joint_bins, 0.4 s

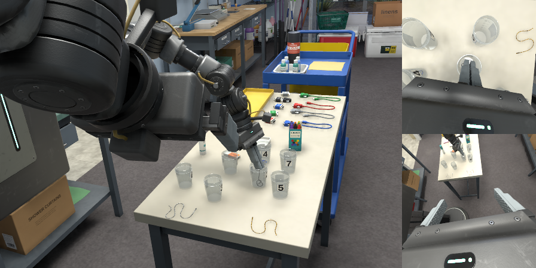R joints 99 23 -63 108 -66 20 -87, 456 34 474, -6 74 -67, 99 11 3, 110. L joints 86 94 -123 87 -30 11 -108, 363 680 69, 41 -11 -91, -25 -97 0, 2. Torso joints 878. Camera 645 -305 655, -39 82 -42, 92 39 -8

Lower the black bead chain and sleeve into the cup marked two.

128 128 128 128 128 128 128 255 127 128 127 128 130 127 129 20 128
